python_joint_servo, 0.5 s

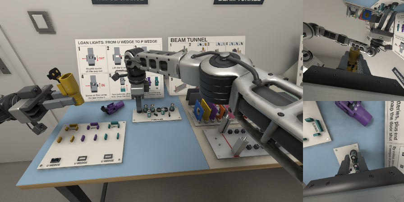R joints 95 -5 -107 37 -73 83 -48, 574 -3 42, 0 0 -100, 100 -3 0, 24. L joints 43 60 -43 93 164 -68 92, 441 175 192, -1 -99 12, 100 -1 0, 28. Torso joints 367. Base. Camera 127 -9 395, 80 -9 -59, -11 -99 0
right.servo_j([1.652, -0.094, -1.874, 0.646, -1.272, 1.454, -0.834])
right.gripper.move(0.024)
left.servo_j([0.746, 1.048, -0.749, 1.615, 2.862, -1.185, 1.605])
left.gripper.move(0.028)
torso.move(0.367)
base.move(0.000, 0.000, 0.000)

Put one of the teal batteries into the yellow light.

right.servo_j([1.686, -0.085, -1.858, 0.662, -1.261, 1.481, -0.827])
right.gripper.move(0.014)
left.servo_j([0.745, 1.049, -0.749, 1.617, 2.863, -1.184, 1.605])
left.gripper.move(0.000)
